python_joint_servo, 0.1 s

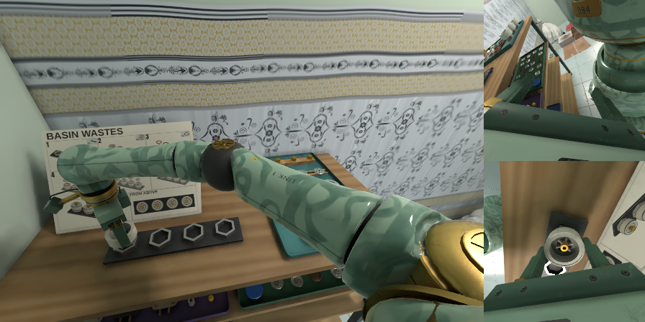R joints 97 5 -92 51 121 -104 -9, 626 -56 69, -1 0 -100, 100 -5 -1, 67. L joints 6 20 -21 119 -137 112 -155, 272 37 -18, -35 -82 -45, -53 57 -63, 110. Torso joints 247. Base. Head -43 33. Camera 171 -61 502, 61 -57 -54, -68 -73 0
right.servo_j([1.701, 0.093, -1.600, 0.887, 2.112, -1.811, -0.159])
right.gripper.move(0.067)
left.servo_j([0.104, 0.346, -0.372, 2.078, -2.397, 1.957, -2.710])
left.gripper.move(0.110)
torso.move(0.247)
base.move(0.000, 0.000, 0.000)
head.move(-0.749, 0.575)

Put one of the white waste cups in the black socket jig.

right.servo_j([1.690, 0.089, -1.600, 0.881, 2.101, -1.801, -0.166])
right.gripper.move(0.059)
